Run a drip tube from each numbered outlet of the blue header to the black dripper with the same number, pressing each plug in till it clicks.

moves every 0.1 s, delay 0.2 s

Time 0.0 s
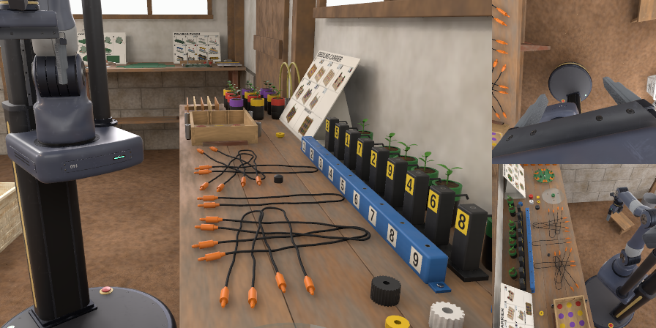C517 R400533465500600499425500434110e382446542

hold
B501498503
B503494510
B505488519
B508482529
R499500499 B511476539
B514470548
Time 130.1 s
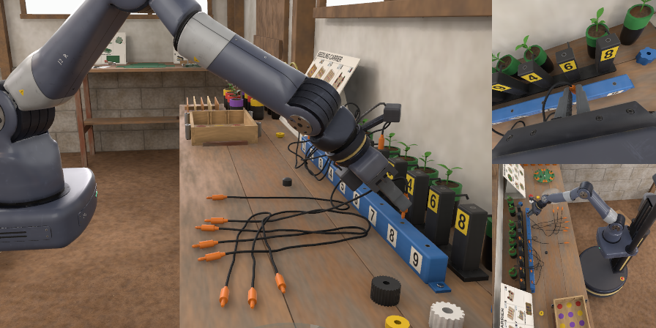C517 R565576431570571510514500401011e456489447

hold
hold
hold
R499499501
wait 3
R499502500
R499505499
R499506499
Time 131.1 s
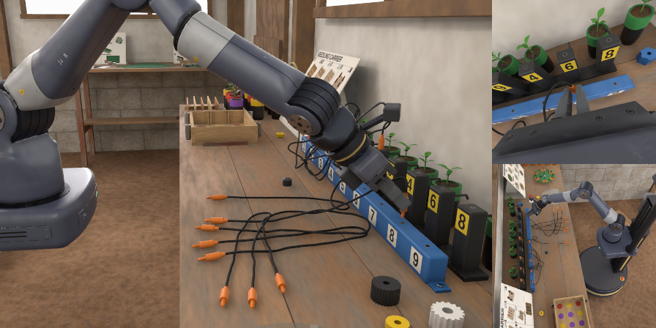C517 R565576432570571510514500401011e456489448

R499505500500500499500
R498506500
R498508500
R498511501
R498513501
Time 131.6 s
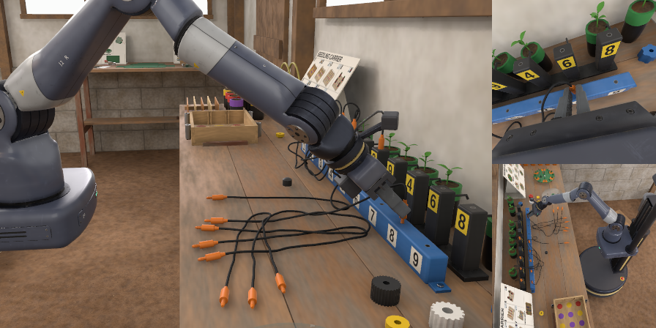C517 R565580431571570509514500401011e457490447

R497516501
R497517501
R498506501
R499498501
R499497501
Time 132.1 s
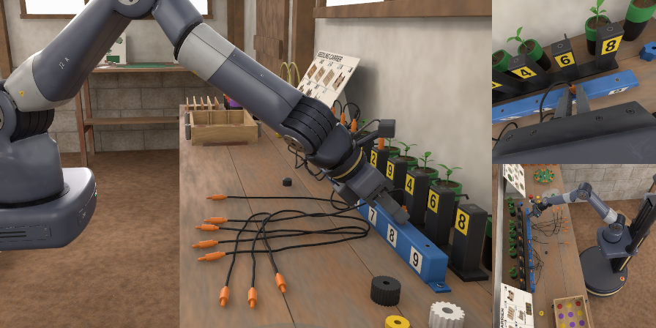C517 R565582431572569509513499401011e458491447

R499496501
hold
hold
hold
hold
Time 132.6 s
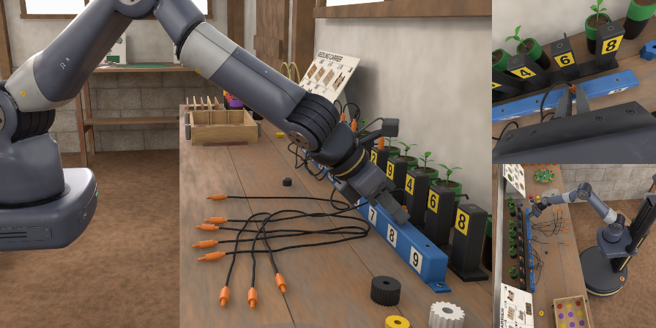C517 R565582431570571509514500401011e458491447

hold
hold
R499499500500500500500
hold
hold
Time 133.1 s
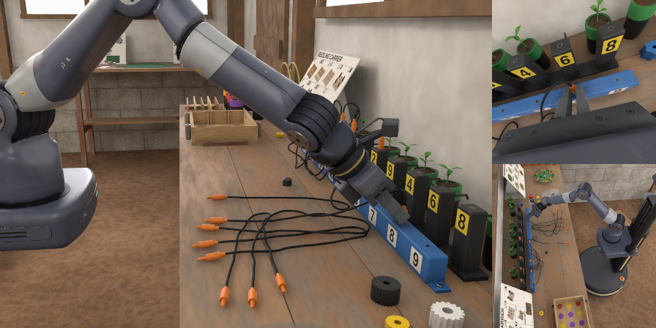C517 R565582431570571509514500401011e458491447

hold
R499499501500500500510
hold
R499499500
hold
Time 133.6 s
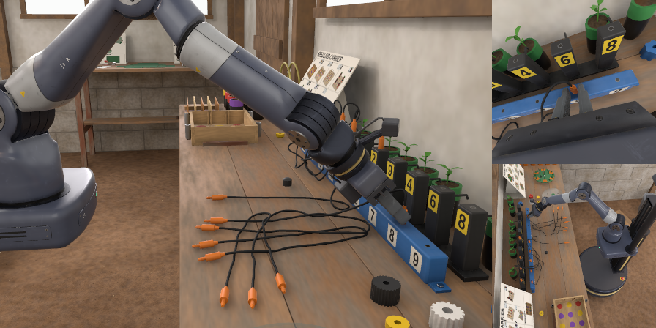C517 R565582432570571509514499401021e458491447

R495495499
R487486499
R479478498500498501500
R474476495500495504500
R474480493499492508500
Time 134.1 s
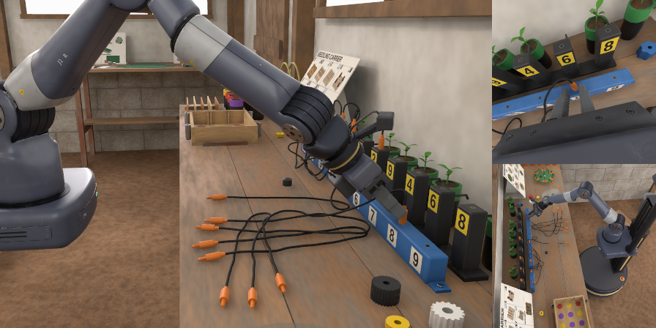C517 R561578431570571509514499401021e456489447

R478486494498489511500
R483492494497487513500
R485495494496487513500
R484495494495487513500
R484494494495488513500
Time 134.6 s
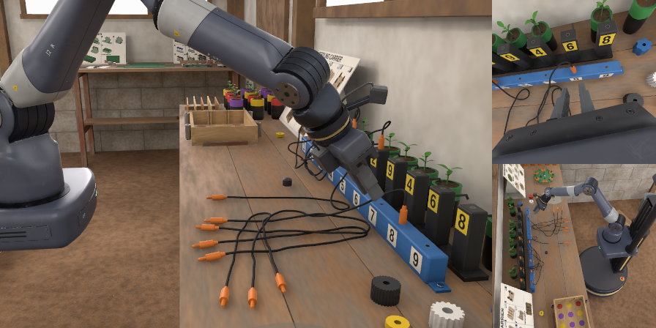C517 R550570428554583518532500405021e449482445

R485494493494488512500
R485494493494487511500
R485494494493487511500
R485495495493487511500
R485496495492487511500
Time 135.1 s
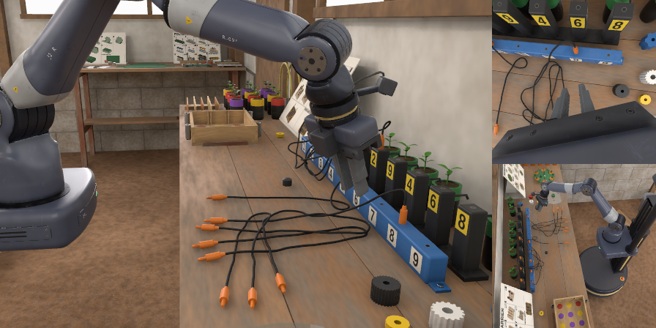C517 R542568424529594518554500416021e451484444

R485497494491487511500
R486497494491487510500
R485499494491487509500
R485501494490488509500
R485501495489487509500
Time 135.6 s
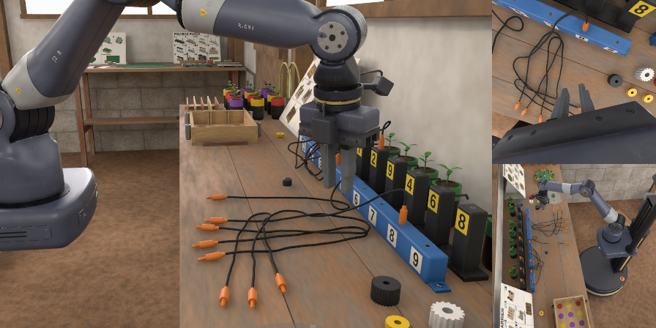C517 R534566421506600507573500432021e454486445

R486502495489487508500
R485504494489487507500
R485506494489487507500
R486507494489487506500
R486508494488487505500
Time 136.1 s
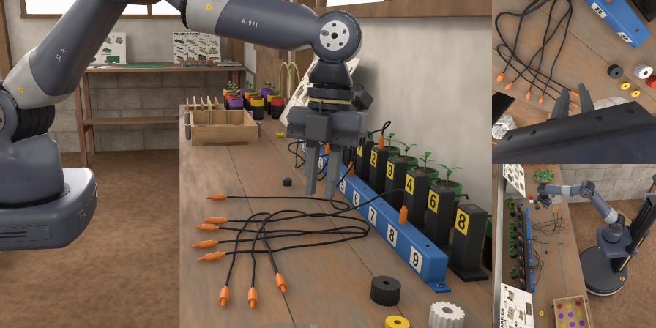C517 R527568418492599486587500451021e454485449

R486509495487488505500
R486511495487487504500
R486513494488487504500
R485514494487487503500
R485515495487487502500
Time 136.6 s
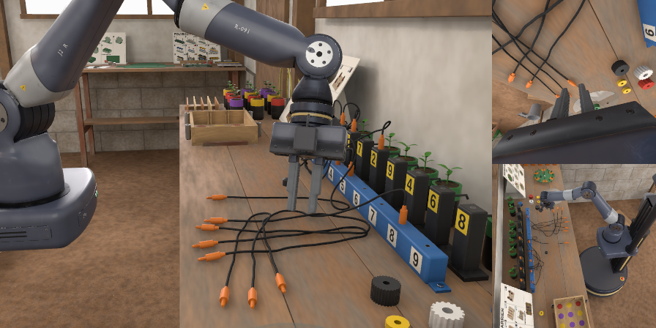C517 R520574415490592462597500474021e453482454

R486514495487487502500
R486514495487488501500
R487514495487488500500
R488512496489489500500
R490510496491492500500
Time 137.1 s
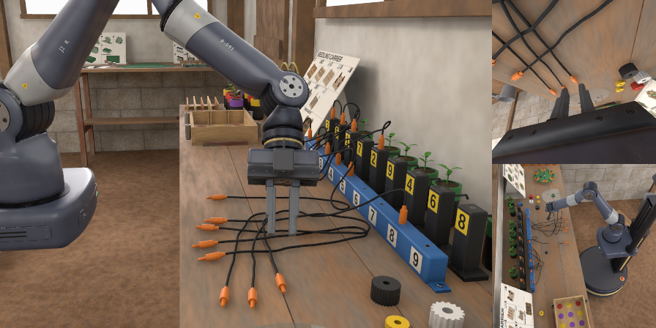C517 R512582412499579439600500498021e451480458

R493507498494494500500
R496504499497496500500
hold
hold
hold
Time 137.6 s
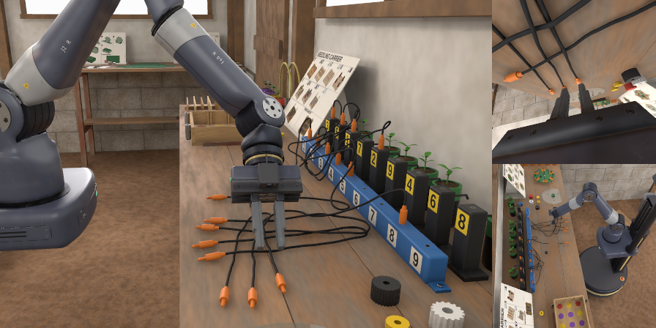C517 R509587410507571430599501510021e451480460

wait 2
R502502493
R504506485500499499500
R506509480500498499500
R506510480499498500500
R504512486
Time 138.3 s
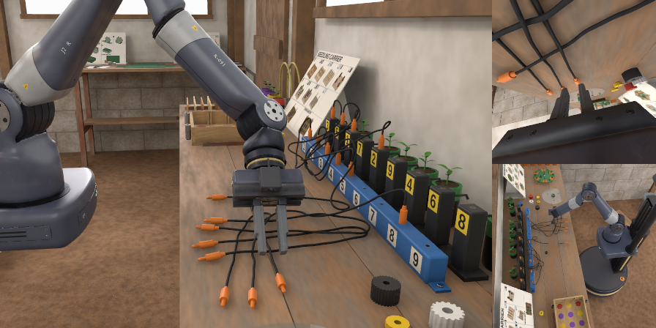C517 R510588407507571430599500511021e452481458

R501511493
R500509498
R500506499
R499504500
R499503500
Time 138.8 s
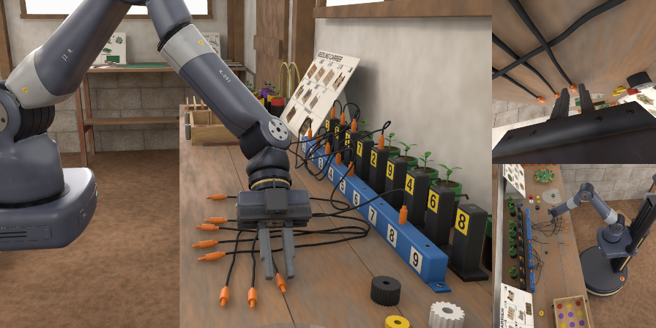C517 R512594401508571430599500512021e456486454

hold
hold
R499502500501500500479
hold
hold
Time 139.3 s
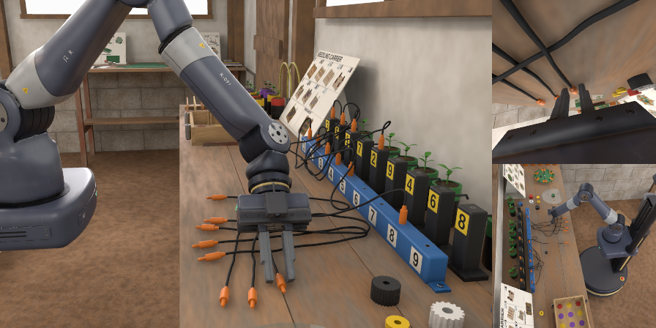C517 R512595401509570429599500512021e457487454

hold
hold
hold
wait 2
R498487500505500501500
R499471500509501502500
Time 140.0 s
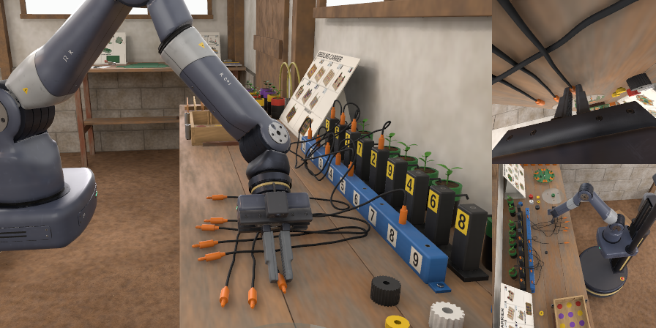C517 R512595401509571430599499513011e457487454

R506461500512505501500
R514463501514510501500
R519469502514513501500
R521473503513514500500
R522476504512514499500
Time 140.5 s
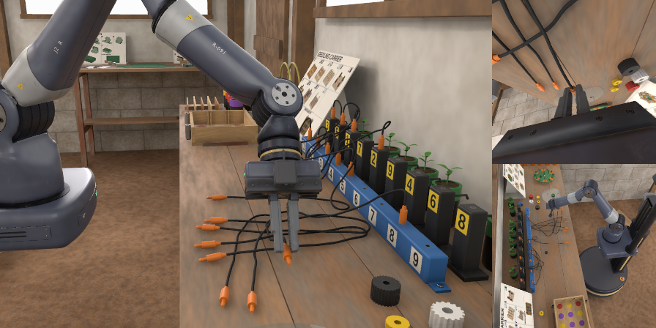C517 R515581401503581442600500505011e450480453

R522477504512514498500
R521478504512515498500
R521477503511515497500
R522477503511515497500
R522477504511515496500
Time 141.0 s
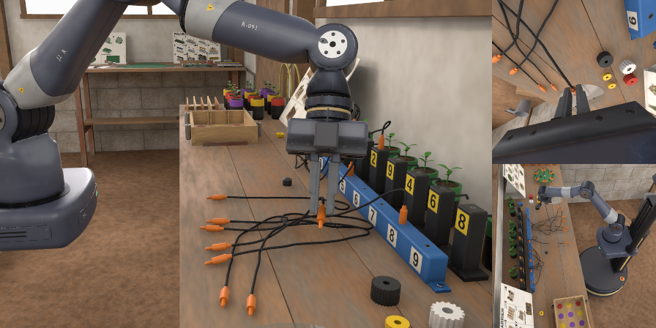C517 R527568403492593464598500478011e455487449

R521478504511515495500
R517479505511515494500
R510480508511514494500
R503480511510514493500
R502482512510515493500
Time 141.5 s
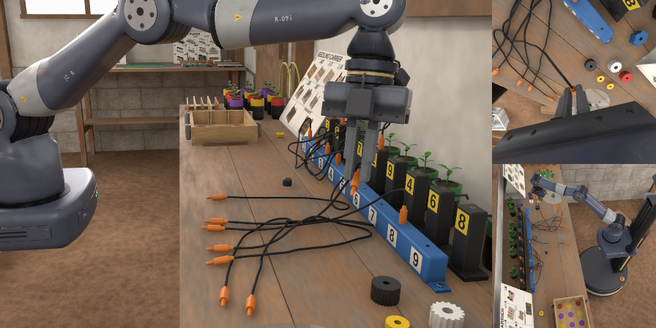C517 R539556406492599486588500452011e464502442

R504484510510515492500
R508486509509514491500
R511486508508514491500
R515488506509514491500
R517490504508514490500
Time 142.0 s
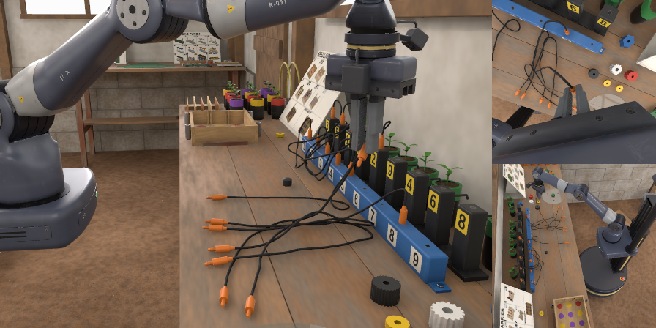C517 R542547411505600505572500430011e461499440

R520492503507514489500
R523493504507514489500
R526496502507514489500
R527498501506513488500
R528499500505513488500
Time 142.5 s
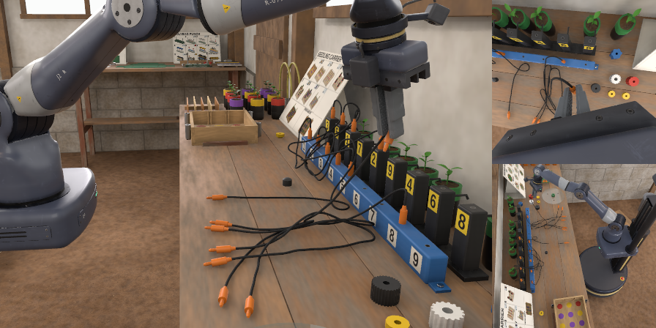C517 R552542414526595516551501414011e461500438

R529499500504513488500
R530500500503513488500
R531501500503513488500
R532509499502511488500
R532519498502509488500
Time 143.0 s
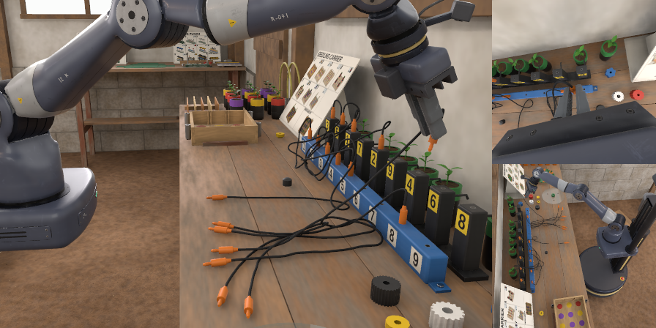C517 R569542414550586515528501404011e462502438

R524527498501506489500
R514531498501503492500
R506528499500501494500
R502525499500500496500
R500516500500500497500
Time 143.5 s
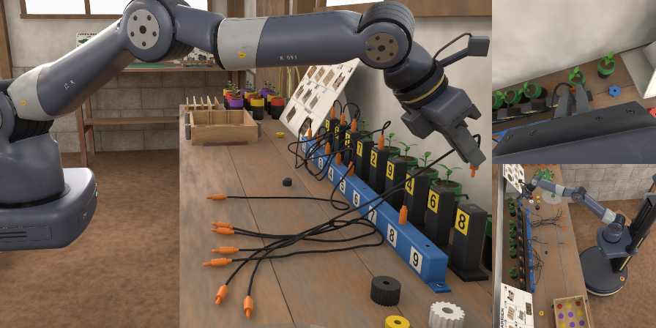C517 R583553413567574510514501401011e465507439

R499509500
hold
hold
R499499501
hold
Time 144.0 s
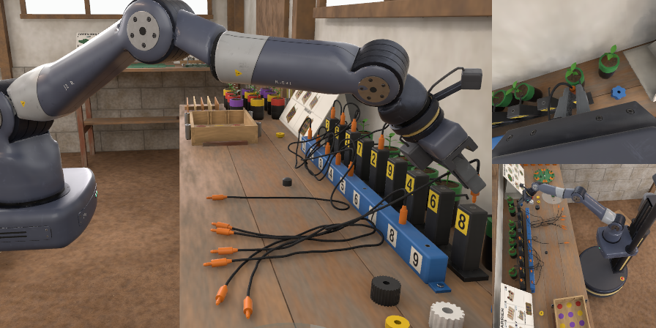C517 R584561413570571510513500401011e465508439

hold
hold
hold
hold
hold
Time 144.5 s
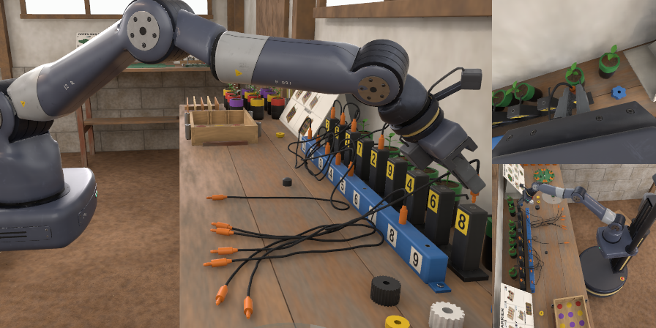C517 R584562413570571510514500401011e465507439

hold
hold
hold
hold
hold
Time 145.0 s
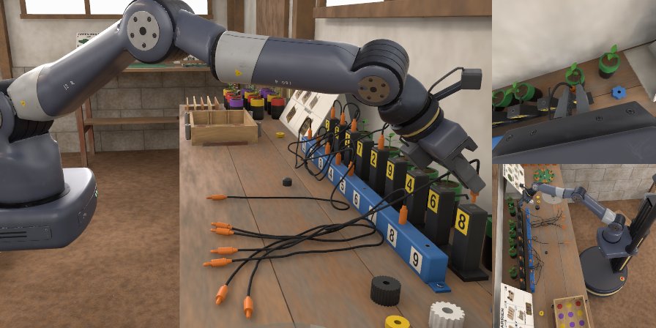C517 R584562413570571510514500401011e465507439

R499501499
R498504499
R498505499
R499505500
R499507500
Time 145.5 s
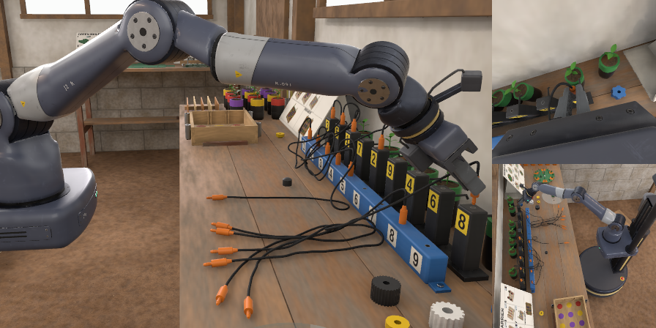C517 R584563413570571510514500401011e465508438

R498508501
R498510500
R498513501
R497516501
R497518501
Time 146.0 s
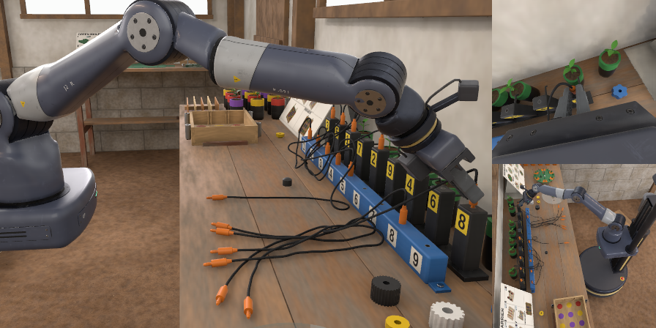C517 R584565413571570510513500401011e465508438

R498510500
R499502500
R499500500
hold
hold
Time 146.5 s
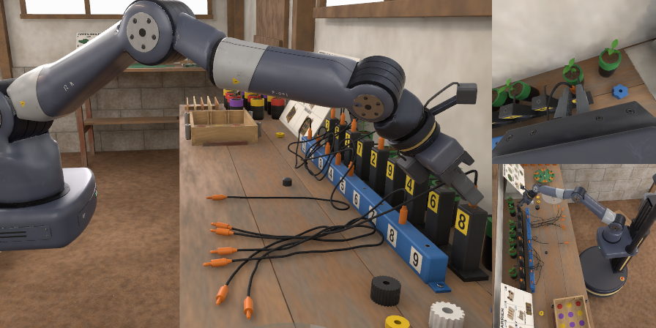C517 R584566413571570510514500401011e465508438

hold
hold
hold
hold
R499504500
